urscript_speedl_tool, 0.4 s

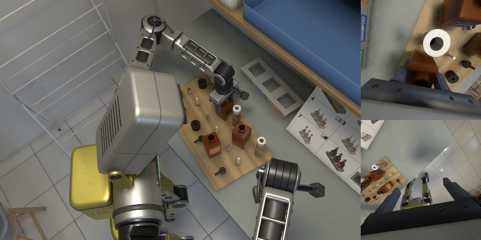R 114 839 202, 0 100 0, 12 0 -99, 110. L 27 1128 661, 0 100 0, -73 0 -69, 53. Base. Camera 2049, -11 88 47, 99 13 0

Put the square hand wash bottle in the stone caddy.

speedl(in_tool([0.000, 0.000, 0.000, 0.00, 0.00, 0.00]), a=5) # right
rq_move(0) # right
speedl(in_tool([-0.009, -0.074, -0.054, 0.02, 0.01, -0.44]), a=5) # left
rq_move(164) # left
set_base([0.000, 0.000, 0.000])
